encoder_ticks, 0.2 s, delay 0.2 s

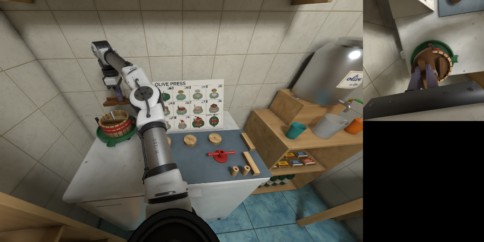R joints -2 110 -95 36 106 -103 126, 872 233 217, 0 -1 -100, -100 -4 0, 13. Torso joints 598. Base. Head -8 41. Camera 254 -12 548, 75 -11 -65, -14 -99 0
2030,3300,963,2456,3255,871,3481,13,598,0,0,2048,1957,2513

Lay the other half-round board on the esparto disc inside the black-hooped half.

1945,3240,943,2355,3220,908,3513,0,598,0,0,2048,1956,2513
